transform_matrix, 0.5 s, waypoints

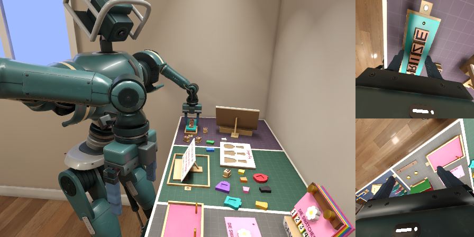R 376 -342 1049, 0 0 -100, 0 100 0, 110. L 118 559 839, -2 2 -100, 94 35 -1, 55. Base. Camera 642 -680 1364, -42 84 -34, 90 45 0
right matrix: -1.000 0.001 0.001 0.376 0.001 1.000 0.004 -0.342 -0.001 0.004 -1.000 1.049; gripper: 0.110
left matrix: -0.348 0.937 -0.015 0.118 0.937 0.348 0.018 0.559 0.022 -0.008 -1.000 0.839; gripper: 0.055
base: 0.000 0.000 0.000

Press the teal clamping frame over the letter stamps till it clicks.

right matrix: -1.000 0.001 0.000 0.376 0.001 1.000 0.000 -0.339 0.000 0.000 -1.000 1.051
left matrix: -0.340 0.940 -0.022 0.118 0.940 0.340 0.003 0.560 0.011 -0.019 -1.000 0.836; gripper: 0.065
